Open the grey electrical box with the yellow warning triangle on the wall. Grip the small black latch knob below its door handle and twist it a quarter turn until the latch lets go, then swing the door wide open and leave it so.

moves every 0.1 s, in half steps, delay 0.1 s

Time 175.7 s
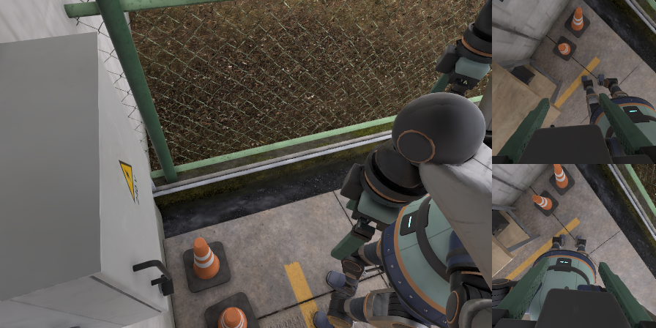C555 R594597348499600501546500589080e648572382 L544603290500600500546500589080e582578241

hold
L496504499498500502500
L487512496495502507500
L471524495490504516500e486512488
L452538492486508527500e472522480
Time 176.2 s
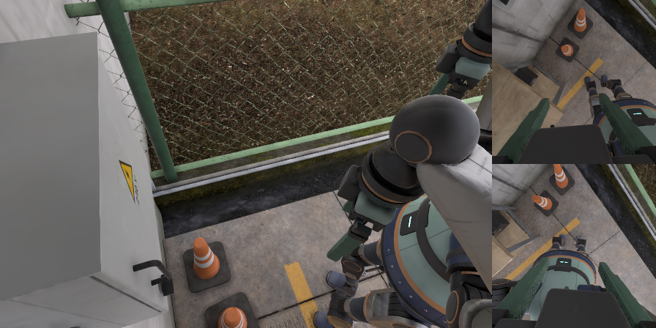C555 R594597348499600501546500589080e648572382 L542605289496600497547504588080e582578241

L435552488482512535500e466532475
L423562488478518540500e459540472
L417566489477522544500e453548473
L415564490475524547500e461544474
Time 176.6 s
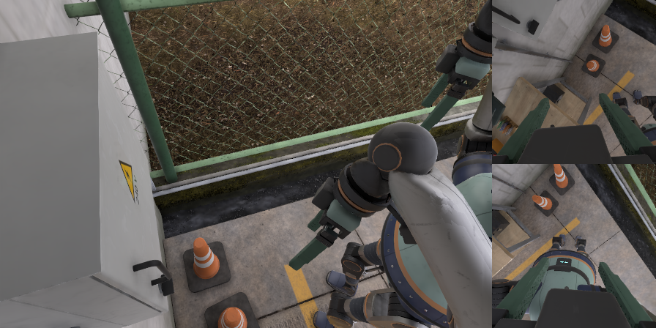C555 R594597348499600501546500589080e648572382 L527617287469594485551530580080e575585236

L415562490471526545500
L417562489467526544500e471536486
L419562491465526544500e466540493
L420560493462524543500
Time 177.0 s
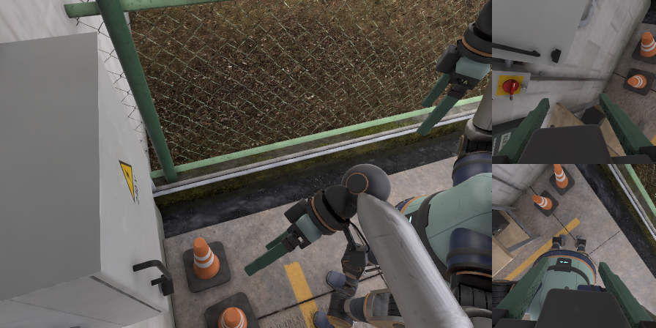C555 R595597348499600500546500589080e648572382 L508632285436572475549564559080e567593232

L426556494460520539500
L431552497459518537500e463536522
L433550497457514537500e458538531
L434550495457510537500
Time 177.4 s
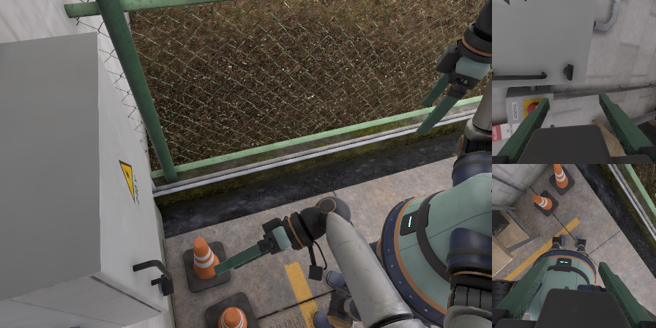C555 R595597348499600500546500589080e648572382 L492644284415541468533590529080e560601235

L443542497463506536500
L455532499473504531500
L469522499482502523500
L484512501493502517500
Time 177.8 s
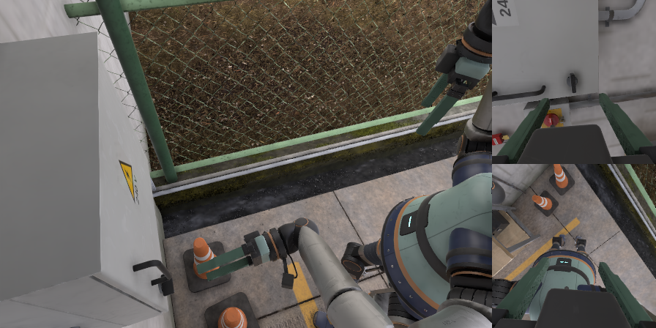C555 R594597348499600501546500589080e648572382 L481653283407510465510599503080e552607245

L494504501
L500500498500502502500
hold
L500500500500500500500
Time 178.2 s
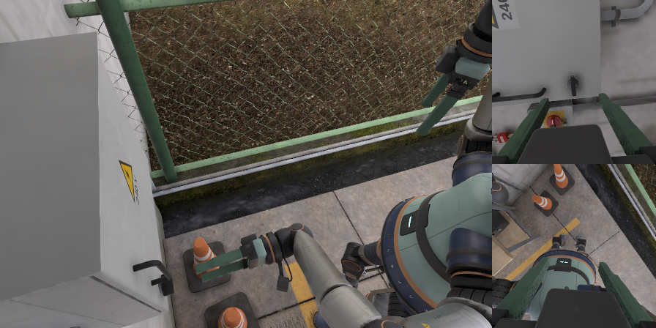C555 R594597348499600501546500589080e648572382 L479654283406504466504600502080e550609248

hold
L500500500500500500460
L489500496
L472500492500498500500
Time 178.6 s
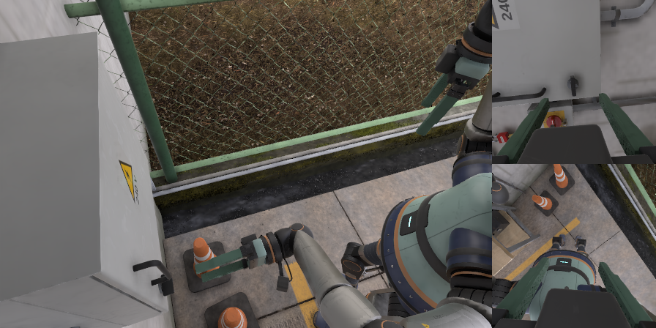C555 R594597348499600500546500589080e648572382 L479654283406504466504600502076e550609248

L457502487
L447502484500498500500
L447502484
L451500486500500500460e493516495
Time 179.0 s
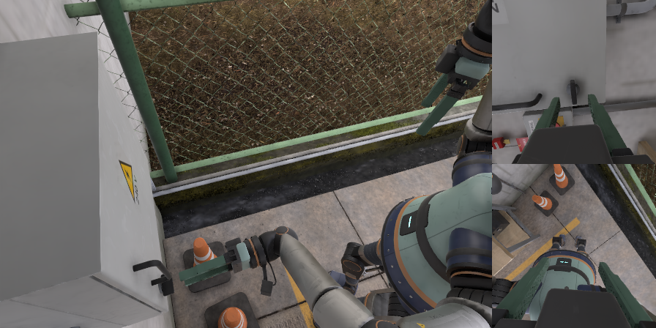C555 R594597348499600501546500589080e648572382 L469654280407504464504600502040e549611248

L464502488498500500460
L476502490
L487500496
hold
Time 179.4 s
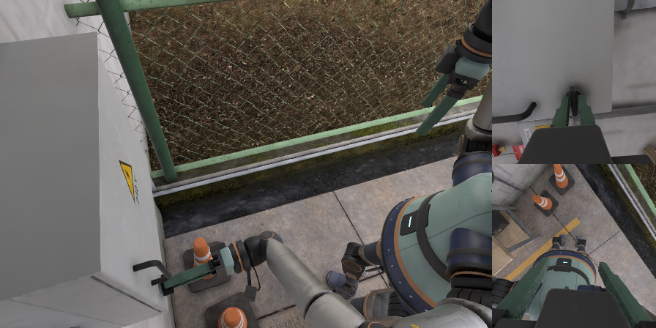C555 R594597348499600501546500589080e648571382 L462654278407504464504600501011e548613248

hold
L498500500504500499500
L498500500521500507500e497520480
L498500498545498515500
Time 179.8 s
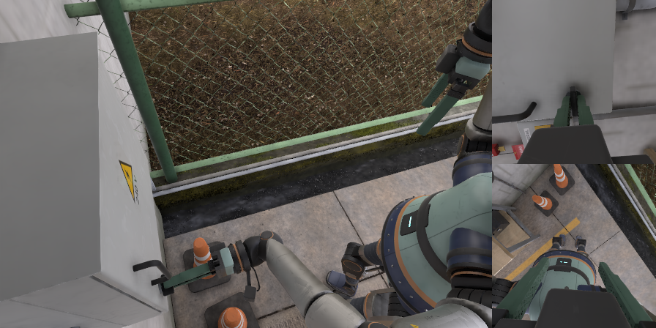C555 R595597348499600500546500589080e648572382 L462654278407503464502600504010e548614248

L498500498571496525500
L498498498588496532500
L498498498599496534500
L498498498601496534500
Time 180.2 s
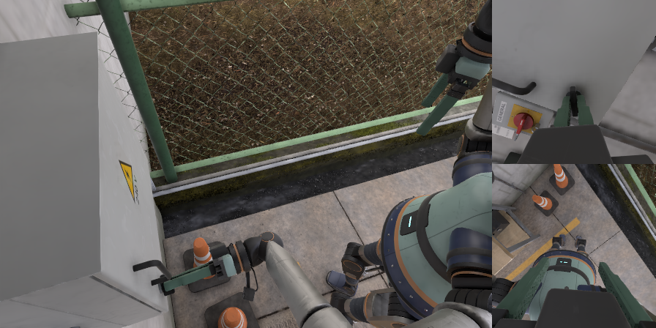C555 R594597348499600500546500589080e648572382 L462655278407503464482582555010e547620243

L498498498599494534500
L498498498593494535500
L498496498576494530500
L500496498554494522500
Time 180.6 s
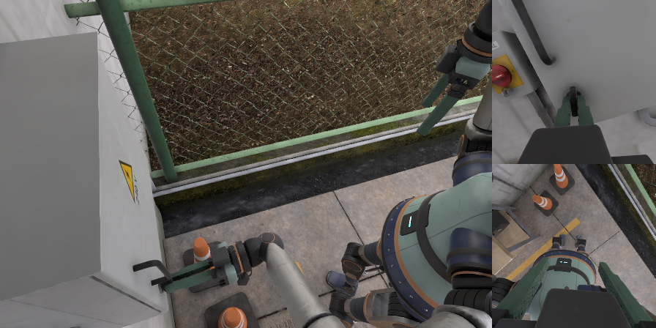C555 R595597348499600500546500589080e648571382 L462655278406505466467521592010e547624240

L512496502531490513500
L530496509511486506500e494490527
L550496520502482502500e493482544
L563496528500478502500e491488554
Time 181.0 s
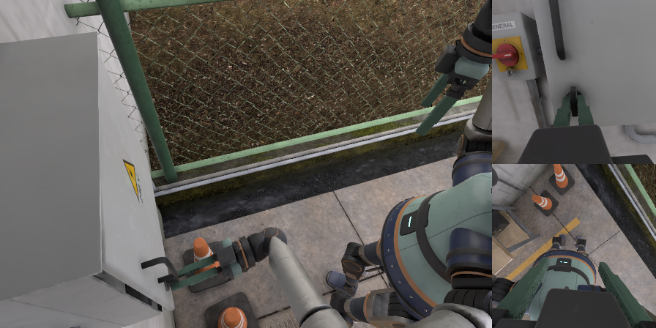C555 R594597348499600501546500589080e648572382 L466655280408505461461501592010e546623242

L573496537500474502500e489496567
L578496544500472502500e491492583
L571496547500474500500e499480593
L560498543500478500500e512460599
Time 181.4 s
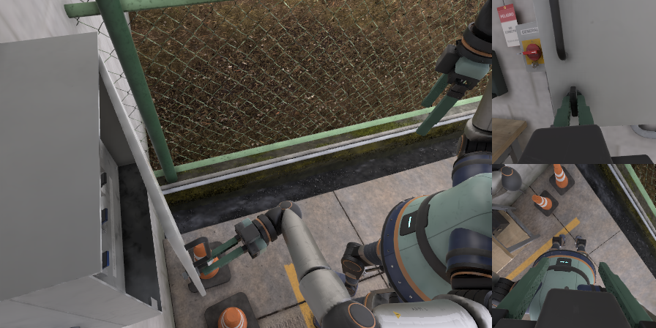C555 R594597348499600501546500589080e648572382 L482655288417505444444501583011e544621256

L542496534500484500500e520456584
L526496524500488500513e518470558
L514496514e512484537
L506496509e507492519
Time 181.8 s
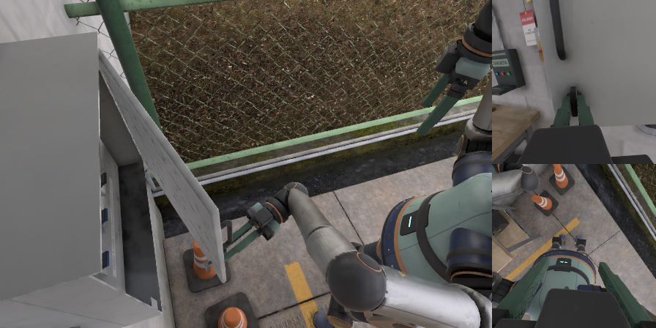C555 R594597348499600501546500589080e648572382 L491654294424504436436500576015e547614273

L503502504
L502502502500498500500
hold
L500500500
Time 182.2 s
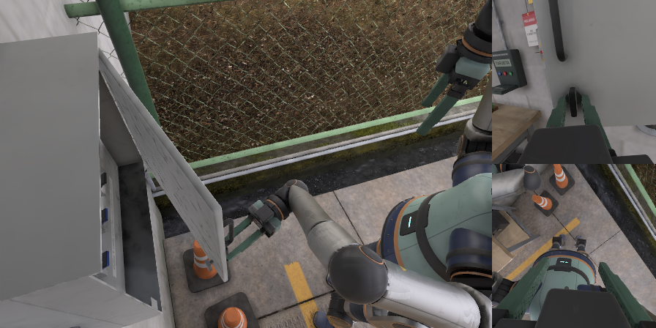C555 R594597348499600501546500589080e648572382 L491654295424504435435501576024e548613275

hold
hold
L510488509500502500500
L519474515500506500500e515468504
L530464509500514500500
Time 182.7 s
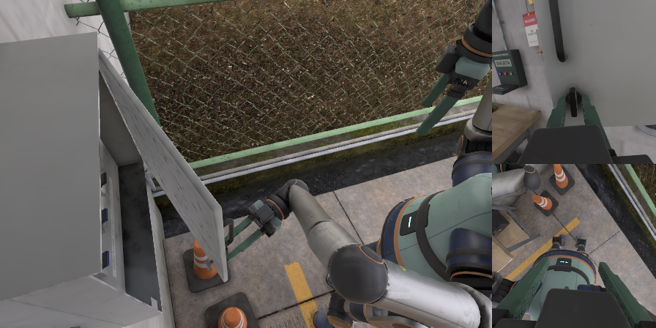C555 R594597348499600501546500589080e648572382 L492653295424504435435501576024e549612276

L538462496502522498500
L539466475503530495500
L534474460503534495500
L524484449503534493500
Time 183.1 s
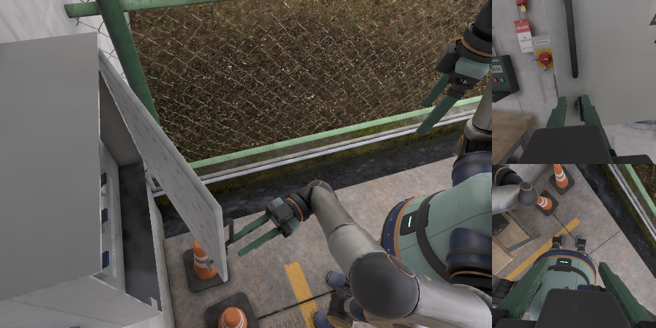C555 R594597348499600500546500589080e648572382 L500645294415506448448501586024e553602266

L513490445503532491500
L501496445503530491500
L490500451503528491500e532538361
L478500455502528489500e533584345
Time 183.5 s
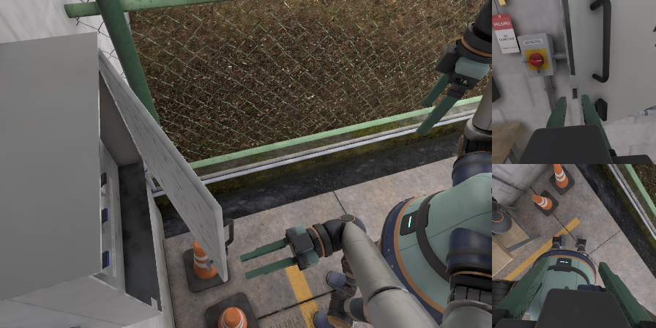C555 R594597348499600500546500589080e648572382 L503643283405512472472501596024e560597239

L467500457500530490500e544618347
L454500465500530490500e549626376
L444500477498532488500e545618416
L439500496498532488500e531582452
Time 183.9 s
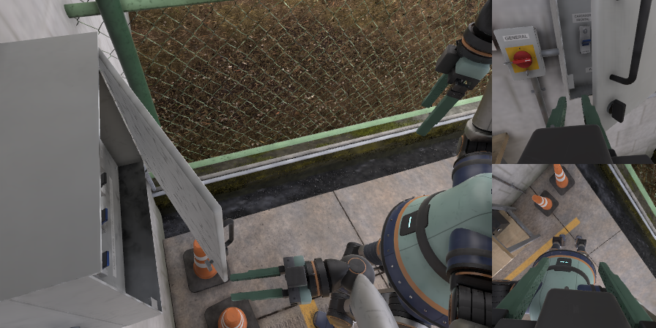C555 R594597347499600500546500589080e648572382 L496643274402521495495501600024e569620208

L440502516498534486500e512540484
L452498538498530490500e493502505
L470490554499526496500e482490515
L500488561500522498500e482492515
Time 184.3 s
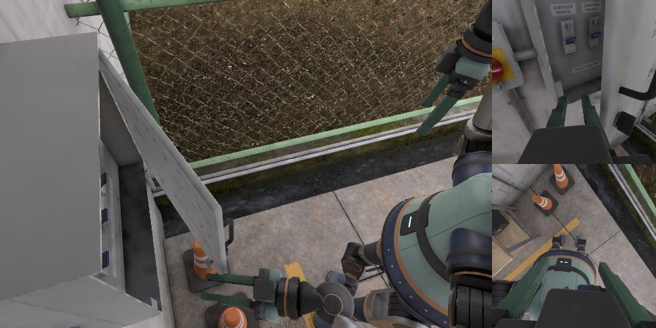C555 R594597348499600501546500589080e648572382 L483643277406530517519501598024e572630203

L534490561500516500500e487496510
L556492558500512502500e491498508
L563492552500510500500
L564492554500512500500
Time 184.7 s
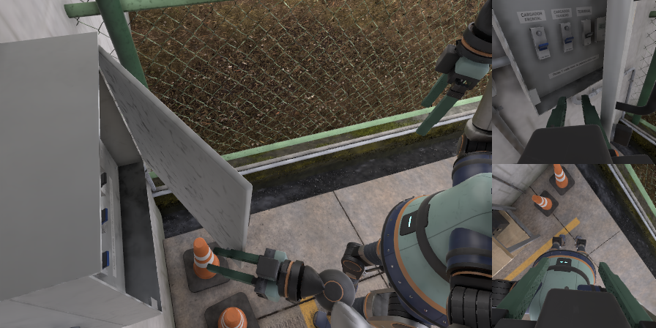C555 R594597348499600501546500589080e648572382 L488641290409530530532501595024e569629206

L565494560500512500500
L564496567500512500500
L565496574500514500500
L562498581500514500500
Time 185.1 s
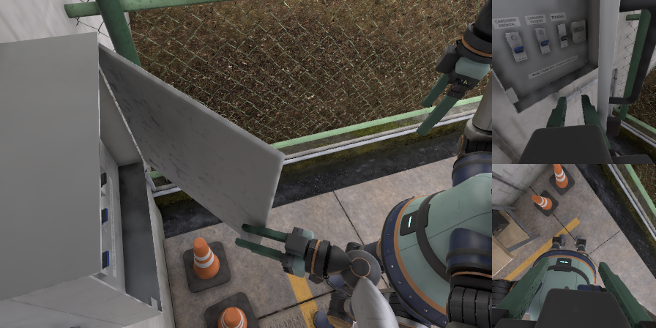C555 R594597348499600501546500589080e648572382 L503639303412530538540502592024e566625210

L561500589502514500500e466446564
L558504594502514500500
L554506596500514500500
L546510598500512500500
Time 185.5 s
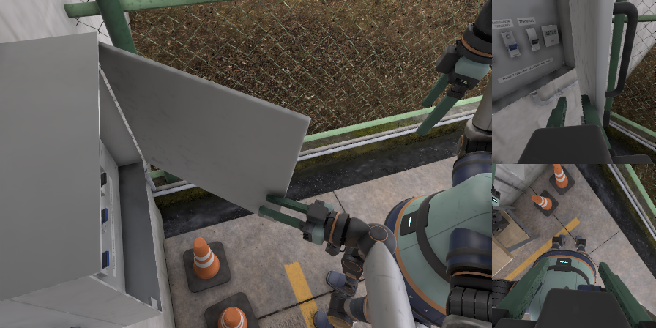C555 R594597348499600501546500589080e648572382 L516639322417529546549501587023e558614223

L541512601500512500500e472466602
L535512602500512500500e480468603
L529512605500510500500e487472606
L521510604502510502500e493484603
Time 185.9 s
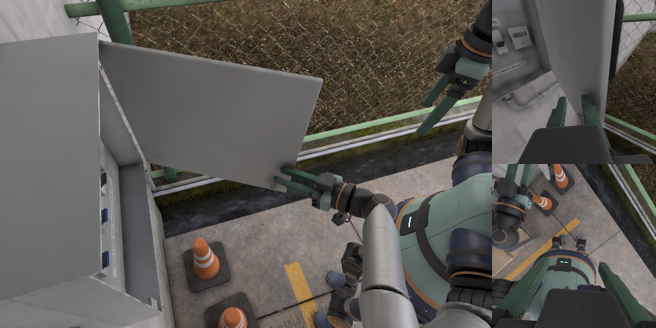C555 R594597348499600501546500589080e648572382 L525642344421529554556501583023e552607245

L517508605502510502500
L510504608503508504500
L503502607503508504500
L497498604505508503500
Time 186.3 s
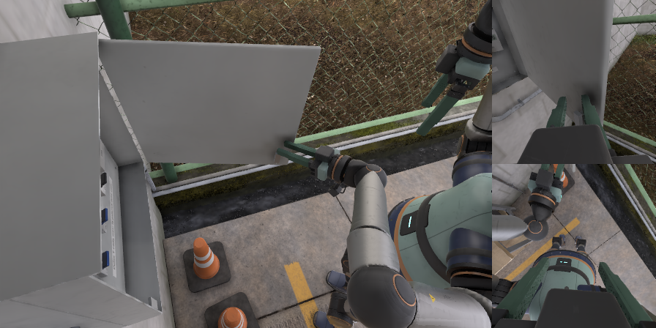C555 R594597348499600501546500589080e648572382 L529643367424527559561501579024e551605268

L493494603505508505500
L486492602505506507500
L479490597505506507500
L474490589505506505500
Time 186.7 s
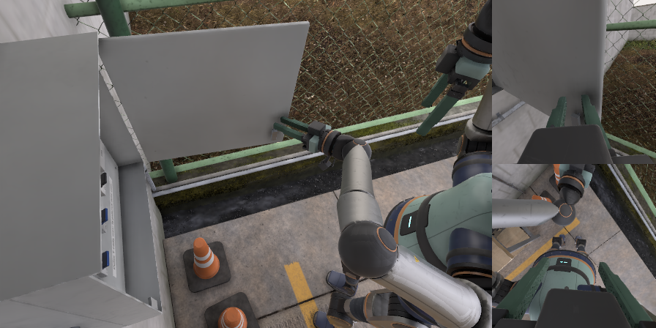C555 R594597348499600501546500589080e648572382 L527643390426523563565501576023e553609286

L472490578505504505500
L472490565505504505500
L476492553
L478494540503502504500
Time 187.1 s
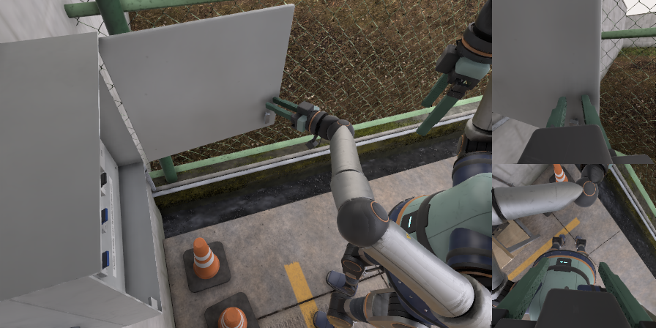C555 R594597348499600501546500589080e648572382 L522641408428518567568500574024e557615299

L483494531
L489496518
L495498507
hold
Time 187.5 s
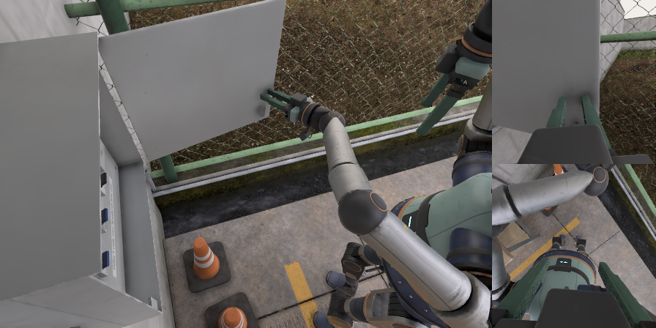C555 R594597348499600501546500589080e648572382 L519639416428516567568500573024e560618305

hold
L501500496
L510498486
L518496475500500500540
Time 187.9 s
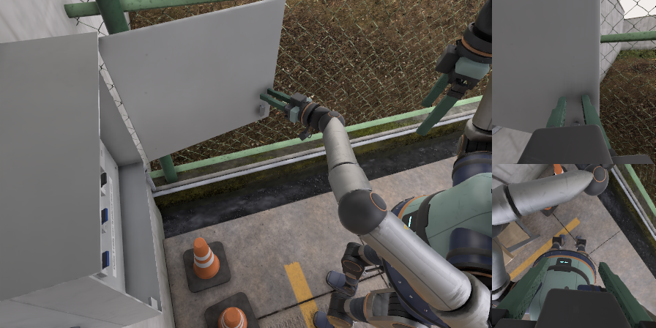C555 R594597348499600500546500589080e648572382 L519640415428516567568500573024e560618305

L530494461500500500540
L537494451500500500540
L537494453500500500540
L530496463500500500534
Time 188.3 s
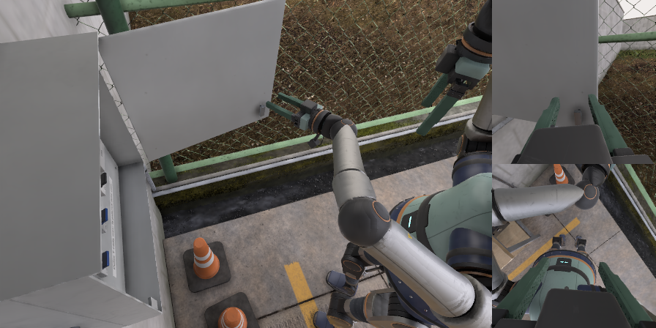C555 R594597348499600500546500589080e648572382 L526638406428516568569501573050e557614298

L522496472
L514498484
hold
L500500498
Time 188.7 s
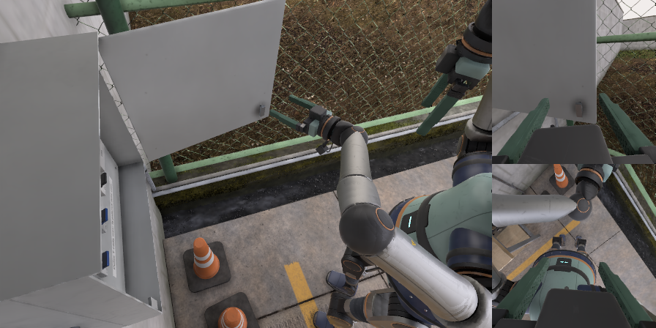C555 R594597348499600500546500589080e648572382 L530638401428516568569501573080e556611294

hold
hold
hold
hold
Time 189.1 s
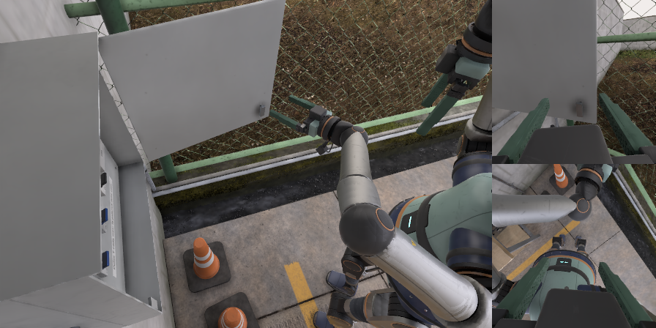C555 R594597348499600500546500589080e648572382 L530638401428516568568500573080e556611293

hold
hold
hold
hold
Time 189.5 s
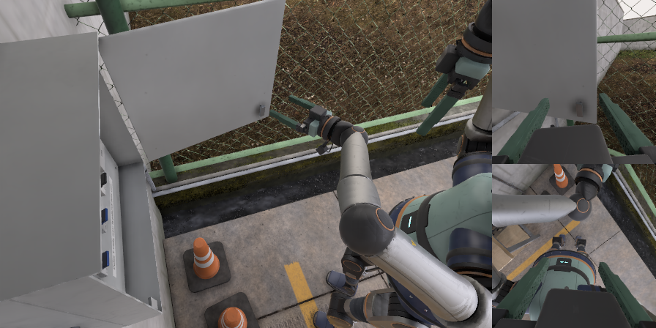C555 R594597348499600501546500589080e648572382 L530638401428516568568501573080e556611293

hold
hold
hold
hold
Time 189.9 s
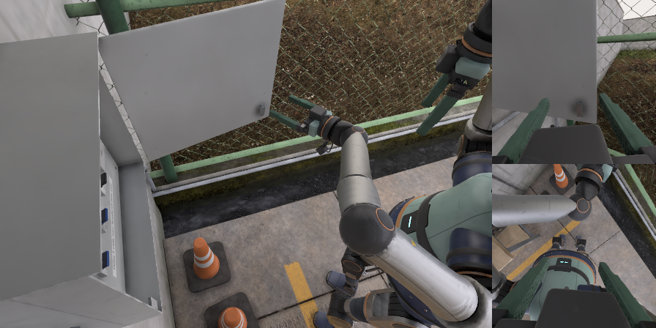C555 R594597348499600501546500589080e648572382 L530638401428516568568501573080e556611293

done
